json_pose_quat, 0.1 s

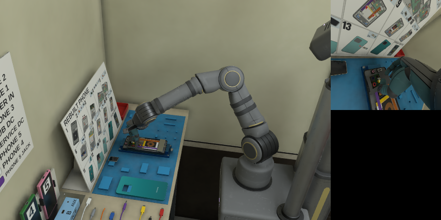R 538 -49 52, 0 2 -100, 58 -82 -2, 6, tips 15 26 91, 15 52 91, 5 37 63. Base. Camera 265 979 928, 12 -81 -57, -99 -16 3
{"arm": {"position": [0.538, -0.049, 0.052], "rotation": [0.009, -0.953, -0.303, -0.003], "gripper": 0.006, "thumb": [0.015, 0.026, 0.091], "index": [0.015, 0.052, 0.091], "middle": [0.005, 0.037, 0.063]}, "base": [0.000, 0.000, 0.000]}

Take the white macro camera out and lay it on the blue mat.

{"arm": {"position": [0.538, -0.048, 0.050], "rotation": [0.009, -0.977, -0.214, -0.004], "gripper": 0.007, "thumb": [0.014, 0.026, 0.091]}}
